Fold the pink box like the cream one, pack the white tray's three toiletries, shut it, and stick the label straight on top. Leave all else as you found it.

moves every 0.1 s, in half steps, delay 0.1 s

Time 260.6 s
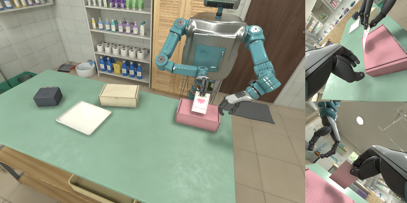C539 R576630428478553418486415449000t516540623i521552625m504551624e524624512 L602637401492600500600508505028t515475624i521431625m504432625e668607457

R500500500
hold
hold
hold
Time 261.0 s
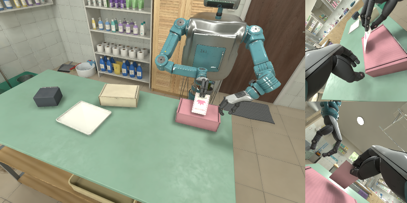C539 R577631428478553418487415449000t516540623i521552625m504551624e524624513 L602637401492600500600508505028t515475624i521431625m504432625e668607457

hold
R501498498
hold
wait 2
R500508500 L495500502
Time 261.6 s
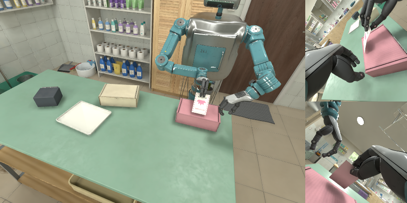C539 R577631428478553418487415449000t516540623i521552625m504551624e524624512 L602637401492600500600508505028t515475624i521431625m504432625e668607457

R500516500 L491502504
R500520500t500507498i499495498 L485504506
R501520503 L478506506
R502520505 L465510513500506496500
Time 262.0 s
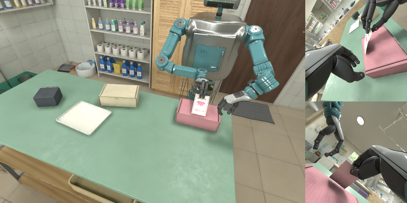C539 R577634428478553418487415449000t516540623i521552625m504551624e524625513 L600638402492600500600508505028t515475624i521431625m504432625e667607457

R502520508 L454514520499512490500
R502518513 L443518528500512488500
R505518516 L437520531499512490500
R505520516498500499500e503506504 L437522531499508493500
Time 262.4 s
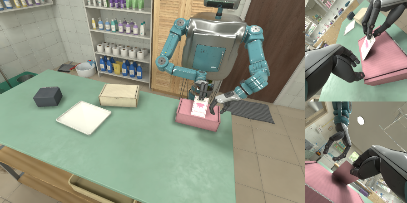C539 R577638430478553418487415449000t515540624i521552625m504551624e525627515 L591641406497600500600503499028t515475624i521431625m504432625e659605457

R506522515 L438522530
R505522512497500501500 L438522530
R505522512 L441522529
R502514508 L463514518
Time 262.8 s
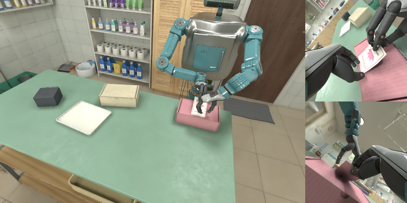C539 R578642433478552418486415449000t515540624i521552625m504551624e526628516 L579645412501600500600499495028t515475624i521431625m504432625e648605460

L487504507
L500500500
hold
L500502500
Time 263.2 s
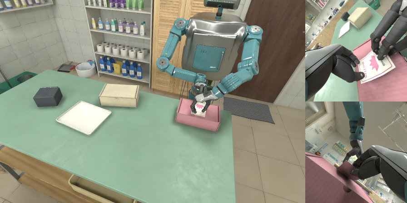C539 R579644434478552417487414450000t515540624i521552625m504551624e526629517 L572647415501600500600499495028t515475624i521431625m504432625e645605461

L500512500
L500522500
L500522500
R500502500 L500514500
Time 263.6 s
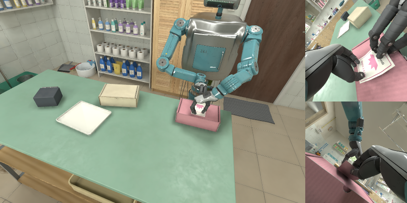C539 R579644434478552417487414450000t515540624i521552625m504551624e526629517 L572650415500600500600500495028t515475624i521431625m504432625e645606461

R501508503497500501500 L502504505
R502516505 L505498512
R502520505 L508490518
R500518504497500501500 L508488523
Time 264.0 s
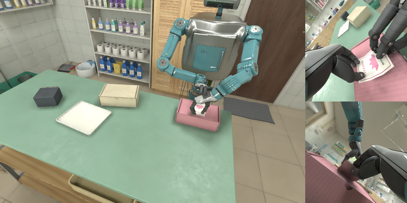C539 R579646435478551417487414451000t515540624i521552625m504551624e527630518 L573650416500600500600500495029t515475624i521431625m504431625e646607462

R499510502 L507496524
R498504499i500493498 L509506525m501504499
L509518525
L509524525503502499500m502507498
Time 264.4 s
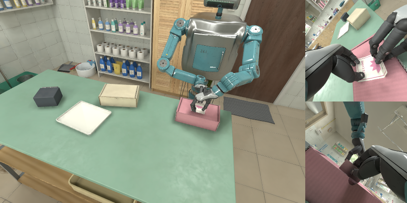C539 R580648436479550416487413452000t516539624i521554626m504551624e527631519 L574649420500600499600500496031t515475624i521431625m502426626e650611462

L504516514m501504499
L502510505m500500501
hold
Lm500498500
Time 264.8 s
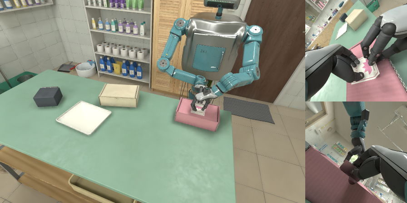C539 R579648436478550416487413452000t515539624i522551626m504551624e527631518 L575651423500600499600500495027t514475624i521432625m504433625e652615464

Rt501506498i499496498m500498499 Lm500498500
R500496500t500502500i500499500m500499500 Lt502500501
R500492500t500500499i500501500m500501500 Lm500498501
R500492500t500499500i500502500m500502500
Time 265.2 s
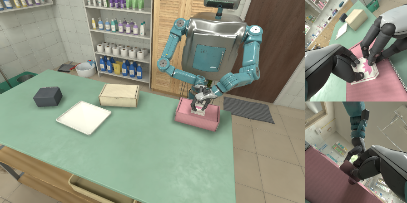C539 R579648436478550416487413452000t515538624i522551626m504551624e527631518 L575651423500600500600500495028t514475624i521432625m504432625e652615463

R500492500t500500499m500503500
R501494503t500500499i500503500m500503500 Lt502501500
R502496505t500498499i500507500m500506500 Lt503501500
R502496505t500494499i500511500m500510501
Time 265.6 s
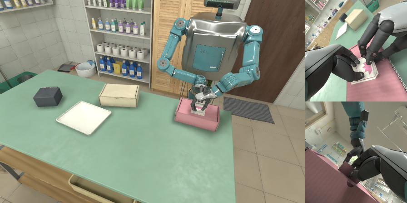C539 R579647435478550416487413452006t515533625i522553625m504553624e527631518 L575651423500600500600500495028t514474625i521431625m504432625e652614463

R502496508t500495499 Lt503501500
R503498511t500497499m500506501 Lt502501500
R506500515 Lm499498501
R507498516
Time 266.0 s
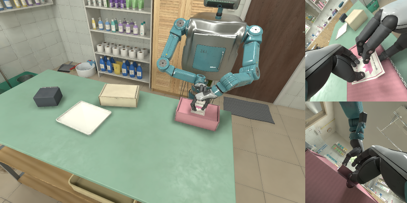C539 R579646437478550416487413452024t515524624i522564625m504563625e527631519 L575651423500600500600500495028t517475624i521431625m504432625e652615464

R506498517t500503499 Lt499500500m499497501
R508498518t500504499 Lt498500500
R508498518t500505499e500500500 Lt497500500
R509496521 Lt496500500
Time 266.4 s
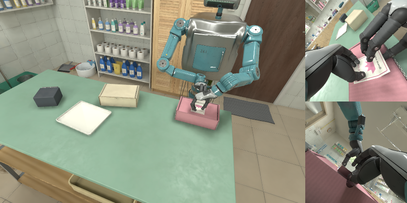C539 R580646439478549416487413452026t515523624i522564625m504564625e527632520 L575651423500600500600500495029t518476624i521431625m504432625e652615464

R509496521t500505499 Li500500501m500497502
R510496524t500506499 Lt496500500
R510496524 Lt496500500
R507500520t500502501 Lm500497501
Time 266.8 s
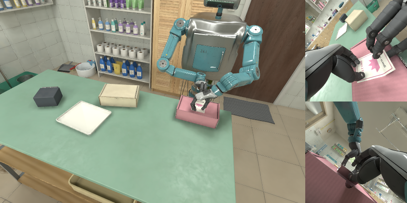C539 R582645444478549416487413452022t515528624i522564625m504564625e527633520 L575651423499600500600501495029t515476624i521432626m504432625e652615464

R506500517
R505500512 Lt500499500i500499500m501497501
hold
hold
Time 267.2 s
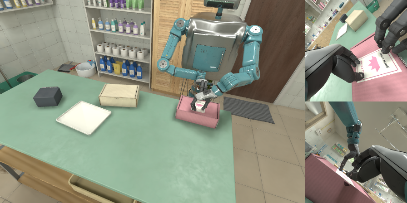C539 R583645448478550416487413452020t515529624i522564625m504564625e527634522 L575651423499600500600501495029t514475624i521432626m504431625e652615464

Li500499500
Lt500499500
Lm500498501
R499502497 Li500499500
Lm499498501
Lt501499500
R498502499
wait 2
R486490508503500499500 L499502502501502498500
R471480518505500498500 L498494503501504498500
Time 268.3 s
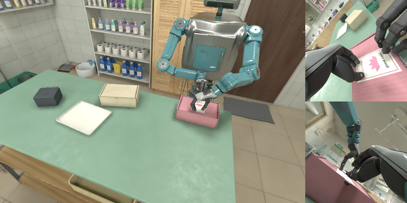C539 R583645448478550416487413452020t515530625i522564625m504564625e527634522 L575651423499600500600501495029t514475624i521431625m504431625e652615464

R461474522e456480512 L496488507t501500500
R456472521503500499500 L499486511500502500500m500501500
R446470518505500498500 L505494524i500501500m500502499
R437470515505500498500 L513500535
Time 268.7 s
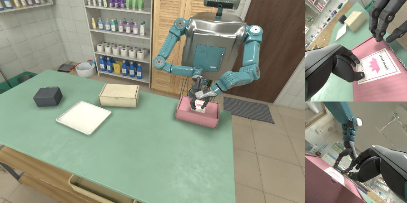C539 R576640452479552418487415449020t515530625i522564625m504564625e519630525 L574648425500600500600500493029t515475624i521431626m504429626e652614463

R431472510504500500500 L514502540
R429474509504500500500e438458530 L514504537
R431476505503500499500e442456530 L509508525
R435478503504500497500e449456531 L505512512
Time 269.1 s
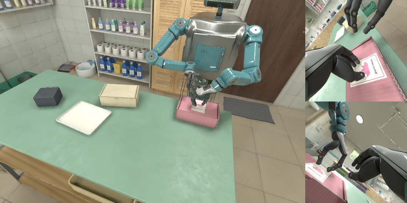C539 R561634455479556420486417446020t515530625i522564625m504564625e505623531 L577649433500600500600500493028t516475624i521432626m504431625e658620466

R438480500504500497500 L502514505
R437482497504500500500 L503510504
R439484494504502500500 L503500506
R440486492505502498500 L506494510
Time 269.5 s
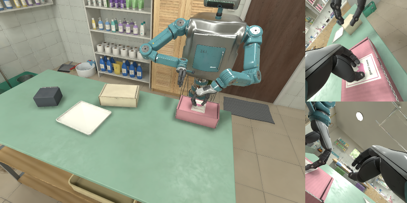C539 R547630455480559421486419443020t515530625i522564625m504564625e495613539 L578651435500600500600500493028t516475624i521432625m504431625e659622467

R442490489 L506490515
R446492486503500499500 L506488517
R466494491503500499500 L506498522e515504502
L508508523
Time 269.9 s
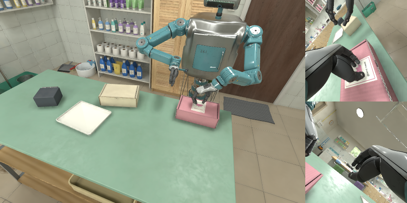C539 R535628452480561423485421441020t515530625i522564625m504564625e489606545 L579649438500600500600500493028t516475624i521432625m504431625e661623467

L509514521
L506512517
L503506511
L503498504
